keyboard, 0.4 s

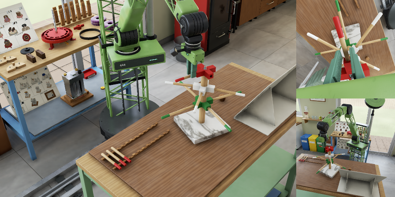R 157 829 1321, -1 100 0, -43 0 90, 21. Base. Camera 1972, -2 58 81, 100 4 0

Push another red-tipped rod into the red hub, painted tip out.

> a49 r21 s36 e9
